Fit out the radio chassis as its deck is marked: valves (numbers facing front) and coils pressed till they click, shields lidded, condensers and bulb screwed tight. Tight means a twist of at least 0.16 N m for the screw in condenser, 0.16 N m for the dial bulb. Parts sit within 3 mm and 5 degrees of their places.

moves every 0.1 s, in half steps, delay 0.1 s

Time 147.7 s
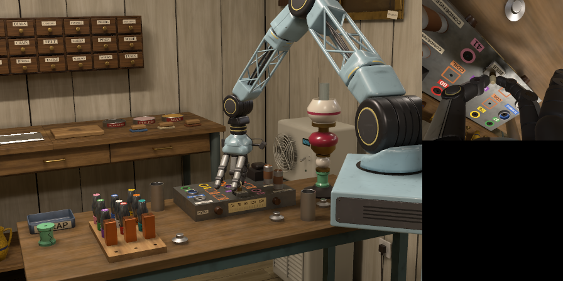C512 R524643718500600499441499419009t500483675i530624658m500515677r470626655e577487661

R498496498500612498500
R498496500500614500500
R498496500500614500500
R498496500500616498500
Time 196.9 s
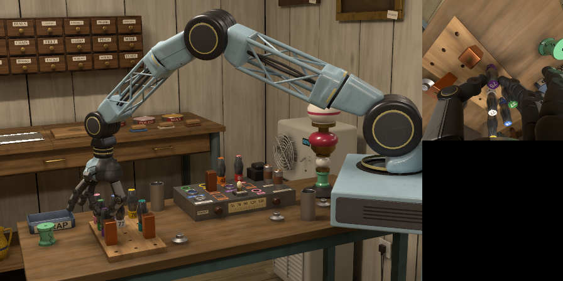C512 R416643649495600501408495538021t500477675i530605671m500521677r470604672e503508602

R500468500i500493504r500497501
R500478500
Ri500494503r500497501
R500500500r500495502
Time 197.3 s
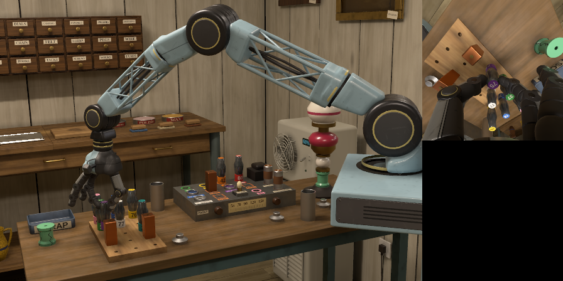C512 R416638649495600501408495538021t500477675i530598675m500521677r470601674e505506602

hold
Rr500495502
R504492504
R511482509
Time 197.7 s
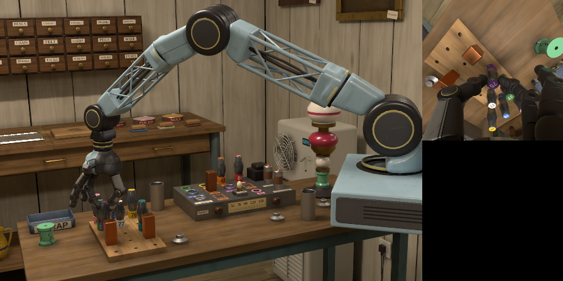C512 R416638649496600501408495538021t500477675i530595676m500521677r470595676e505506602

R523460520
R536436532
R553418547
R568414558
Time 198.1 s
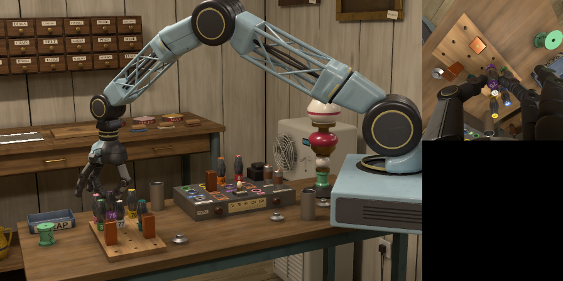C512 R422627655495600501408495538021t500477675i530595676m500521677r470595676e511497604

R581430571
R589452578
R596470584
R600480588
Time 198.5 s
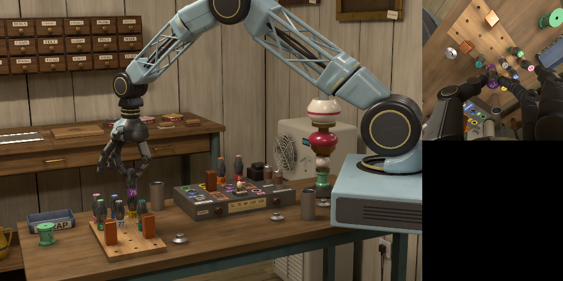C512 R440616671495600501408495538021t500477675i530595676m500521677r470595676e522486610

R600486590500500500500e545472537
R600488590e545476537
R598488588
R600488588
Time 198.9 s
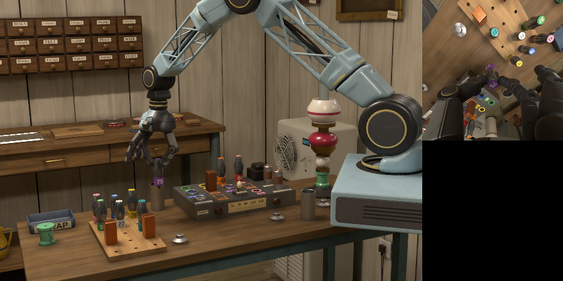C512 R460613689494600501408494538021t500477675i530595676m500521677r470595676e532480619

R600488590502500500500
R600488588
R600488588
R600486588
